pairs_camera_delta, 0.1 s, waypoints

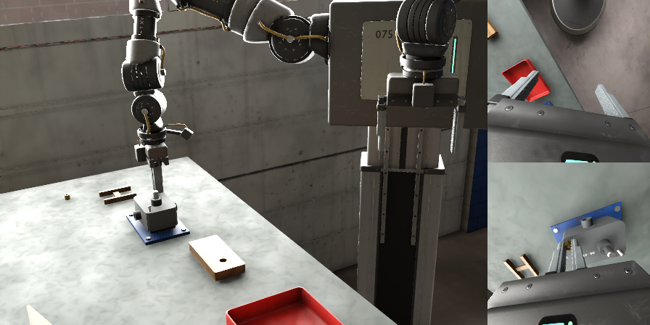R -216 61 1393, 4 94 35, 34 31 -89, 12. L 302 -32 957, 4 94 35, 97 4 -23, 110. Base. Camera 619, -4 -94 -35

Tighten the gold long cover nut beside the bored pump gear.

R: position x=+0 y=-1 z=+0 rotation rx=+0.1 ry=+2.2 rz=+0.8 grip=-12 | L: position x=+0 y=-1 z=+0 | base forward=+0 left=+0 turn_left=+0.0
